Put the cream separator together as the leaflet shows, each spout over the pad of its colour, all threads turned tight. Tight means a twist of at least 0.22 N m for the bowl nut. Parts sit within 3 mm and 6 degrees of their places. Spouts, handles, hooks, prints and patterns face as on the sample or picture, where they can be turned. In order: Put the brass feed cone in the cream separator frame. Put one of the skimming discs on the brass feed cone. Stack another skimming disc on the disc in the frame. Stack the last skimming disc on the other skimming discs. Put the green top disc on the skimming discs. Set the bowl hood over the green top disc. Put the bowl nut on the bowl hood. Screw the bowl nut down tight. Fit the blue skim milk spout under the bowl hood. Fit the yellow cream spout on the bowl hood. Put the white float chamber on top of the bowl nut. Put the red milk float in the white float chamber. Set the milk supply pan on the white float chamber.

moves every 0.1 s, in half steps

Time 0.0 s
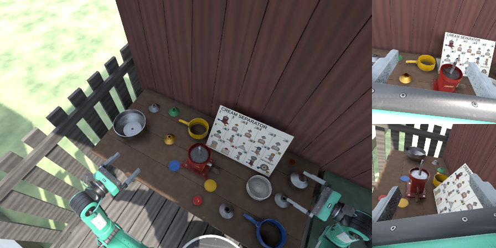C558 R605702303426516565554457572110e672781260 L441699329561513578579495440110e406783268

R501498498 L501498498
R505502504498500499500
R510506513494502500500
R518512524486504499500
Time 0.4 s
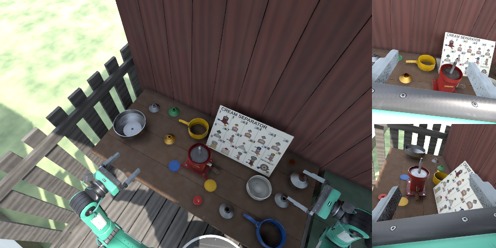C558 R606703306426518565555460573110e672781260 L441699329561513578579495439110e406782268

R527520541477506497500
R536526555474508496500
R540528561469510496500
R541530564467510496500e517470507
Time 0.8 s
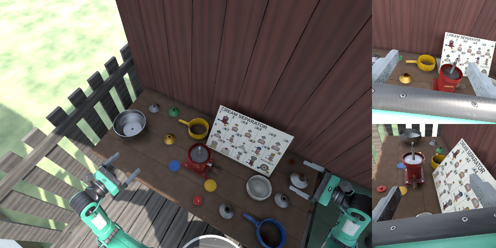C558 R613708316430532564558473577110e677776259 L441699329561513578579495440110e406782268

R543530565467510496500e513470511
R541530564467510496500e512468513
R541528559469510496500e509468514
R536524551473510498500
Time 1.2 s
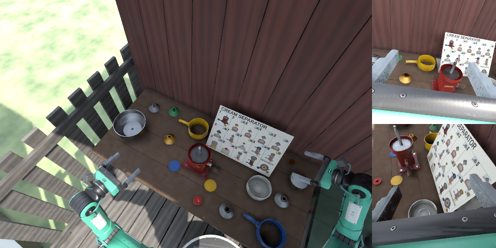C558 R622715331436549559563490577110e679769262 L441699329561513578579495440110e406782268

R527518541477508497500
R519512527484506498500
R511508515492504499500
R506502507
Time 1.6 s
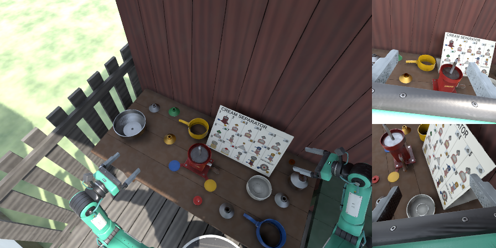C558 R627719338439557555566500575110e680765264 L441699329561513578579495439110e406782268

R502500501500500500500
R501498498
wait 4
R501498496
hold
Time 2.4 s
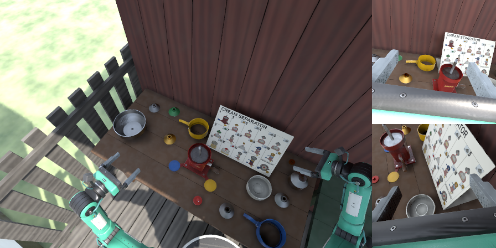C558 R627719338439557554566500575110e680765264 L441699329561513578579495439110e406782268

R500498496
hold
hold
R501496498
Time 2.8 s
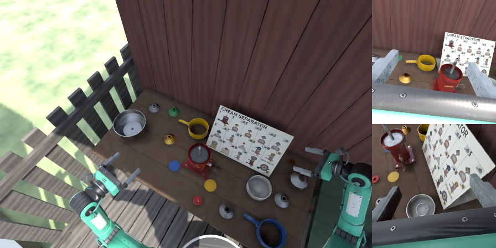C558 R627718338439557554566500575110e680765264 L441699329561513578579495439110e406782268

R501492498 L501492496
R501484498e499486504 L501484496e500486500
R501476498e497476501 L499474497e503476499
R501466496e498468499 L499466497e503468499
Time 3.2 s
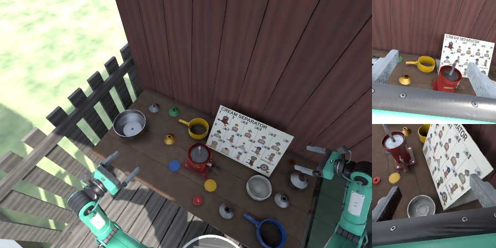C558 R627714338439557554566500575110e680762264 L441695329561513578579495439110e405779268

R501460496e499462502 L501460498e500462500
R501452498e500454506 L501452498e497454503
R501450498e500452506 L501448498e495452502
R499452497e499454504 L501452496e497454501
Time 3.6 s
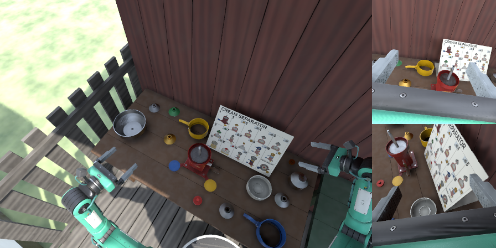C558 R627704338439557554566500575110e680753265 L441685329561513578579495439110e405769268

R499456497e499458502 L501456496e500458500
R501458498500500500500e499460502 L499458497e500460500
R501458498e499460502 L499458497e500460500
R501458496e499460502 L501458498e502462501
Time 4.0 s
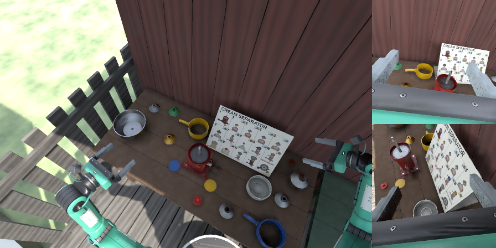C558 R627696338439557554566500575110e680743265 L441677329561513578579495439110e404760268

R501458496e499460502 L501458498e500460500
R501460498e499462502 L501460496e500462500
R501462498e499462502 L501460496e500462500
R501462498e498464499 L501460498e502464501
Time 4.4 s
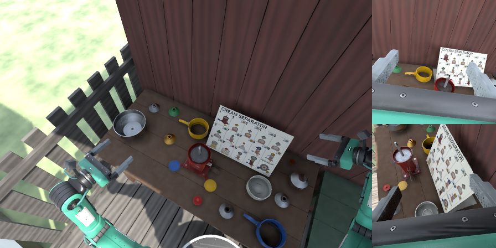C558 R627687338439557554566500575110e680735265 L441668329561513578579495439110e404752268

R501458496e499460502 L501458498e502460501
R500458496e499460502 L499460497e502462501
R499460497e499462502 L499460497e501462498
R501460498e499460502 L501458498e501460498
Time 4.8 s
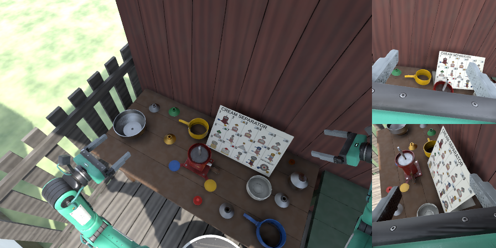C558 R627678338439557554566500575110e680726265 L441659329561513578579495439110e404743268

R501458498e500460500 L501458496e500460500
R501458496e499460502 L501458496e500460500
R501458496e499460502 L501458496e502462501
R501458498e499460502 L501458498e502460501
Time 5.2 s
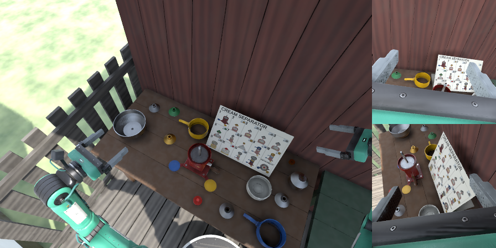C558 R627670338439557554566500575110e680717265 L441651329561513578579495439110e404734268

R501460498e499460502 L499458497e500460500
R501460498e499462502 L499460497e500462500
R499462497e499462502 L501462496e502464501
R499460497e499462502 L501460496e502464501
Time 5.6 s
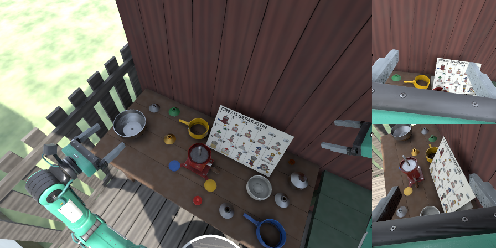C558 R627660338439557554566500575110e680709265 L441641329561513578579495439110e404725268

R501464496e498464499 L501462496e503466499
R501472496e498470495 L501472498e508472497
R501482496e497480497 L501482498e508484497
R501490498e497490501
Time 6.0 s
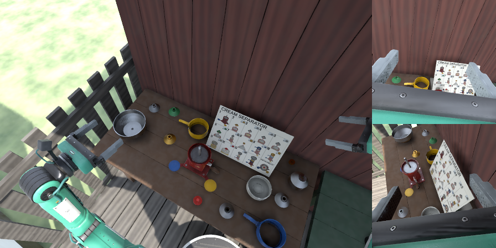C558 R627655338439557554566500575110e680702264 L441636329561513578579495439110e406719268

hold
L499496497
hold
hold
hold
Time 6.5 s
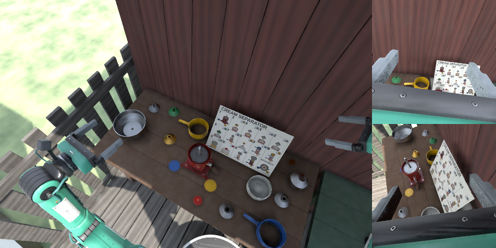C558 R627655338439557554566500575110e680702264 L441636329561513578579495439110e406719268

L501498496 B501504498
B503511493
B505521487
B507531482
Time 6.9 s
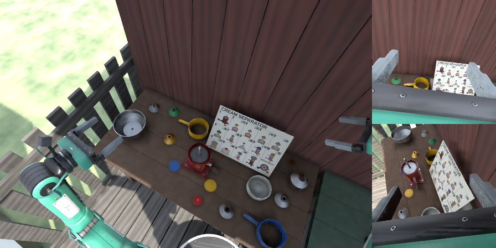C558 R627655338440557556568500574110e676702263 L441636333562513577578495438110e402719272

B510539478
B512546473
B513553469
B515558466
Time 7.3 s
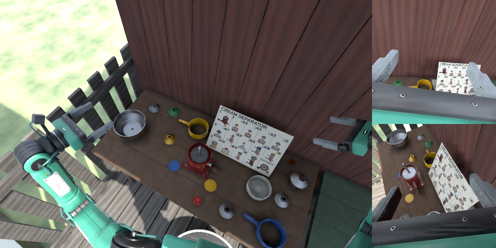C558 R617655338444557560573500568110e662702260 L431636348568513572573495432110e389719291

B516562463
B517564462
B517565461
B518565461
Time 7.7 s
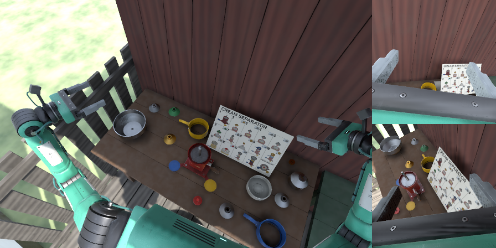C558 R605655340452557566581500559110e641702257 L422636372576513564565495424110e374719319

B517564462
B516560465
B514555467
B513550470
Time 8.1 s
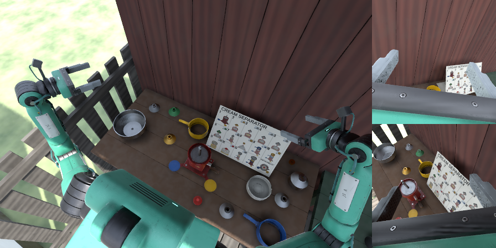C558 R594655344459557571587500550110e621702256 L415636395583513555556495417110e362719347

B511544474
B509535479
B506526484
B504517490
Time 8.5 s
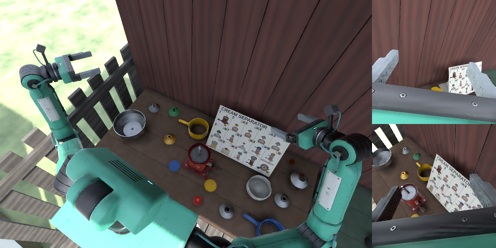C558 R588655346464557574590500544110e609702257 L413636409586513549550495414110e357719365

B502508496
hold
hold
hold
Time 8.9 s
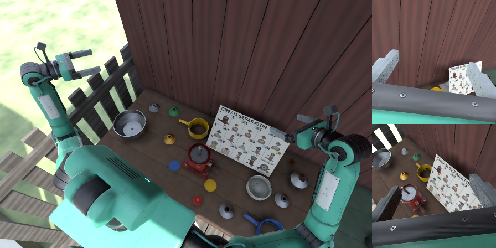C558 R588655346465557574590500543110e607702257 L413636410586513549549495413110e356719367

hold
hold
hold
hold
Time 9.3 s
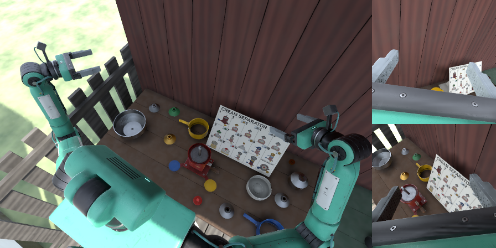C558 R587655346465557574590500543110e607702257 L413636410586513549550495413110e356719367

hold
L506516496499502504497
L514538497498504506492
L525564497496506509500
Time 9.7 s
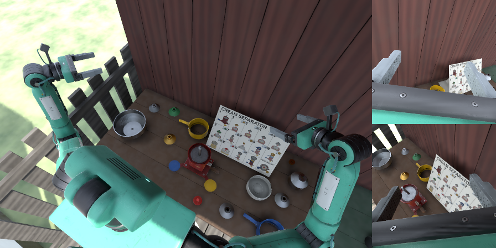C558 R588655346465557574590500543110e607702257 L414639410587515548549495413102e357722366

L533584498495508513495
L538598498495508513500
L538602496495508513495
L538604496496508511500e529556449
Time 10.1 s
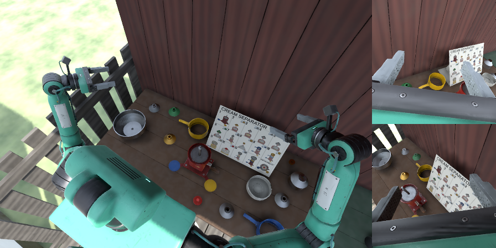C558 R588655346465557574590500543110e607702257 L423661410588525541544496410092e361733356

L538604496496508511496e530552447
L540604497496506511500e525546443
L540602497496506511496e521542442
L538604496496506511500e520538444
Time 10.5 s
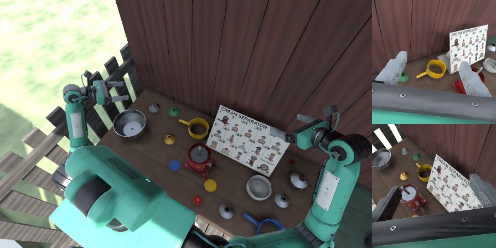C558 R588655346465557574590500543110e607702257 L432684410587533536539497408084e367744343

L538604498497506512495e518532445
L538604498497508512500e516526448
L538602498496508511495e514522454
L538604498496508511500e512518459
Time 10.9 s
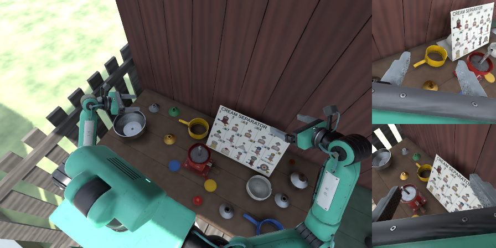C558 R588655346465557574590500543110e607702257 L440707409586542530534497406074e371750331

L536604497497508514496e512516464
L536602497497506512500
L538602498498506510496
L538604498497506512500
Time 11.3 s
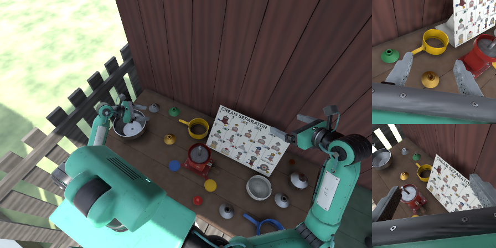C558 R588655346465557574590500543110e607702257 L449730409583549525529498404066e374753323

L536602497497506512496e519512480
L536602497498506510500e524512482
L538602498497506512494e522510487
L536602497499506514500e520508497
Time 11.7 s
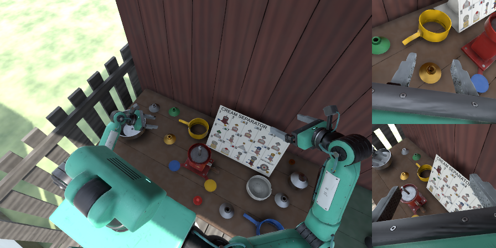C558 R588655346465557574590500543110e607702257 L456751409580556520525499403056e378756319

L535600499499508514496e521506502
L530590499497508512500e519504507
L524574499498506510500e518504509
L516550498499504508500e514504508
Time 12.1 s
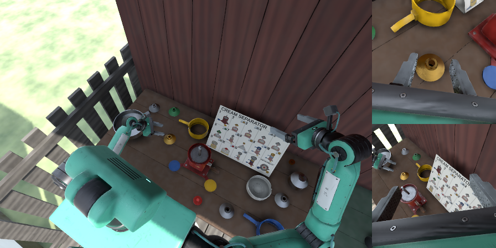C558 R588655346465557574590500543110e607702257 L465774409575564514519500402052e382757320

L510530497500504506500e510502508
L503514499500502504500
L499502497501500503497
L499498497500500500497
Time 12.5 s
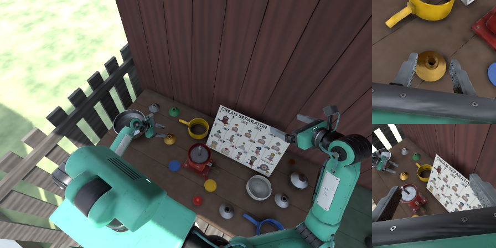C558 R588655346465557574590500543110e607702257 L466778408573567513517500402049e383757320

L498498499
hold
hold
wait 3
L497496497
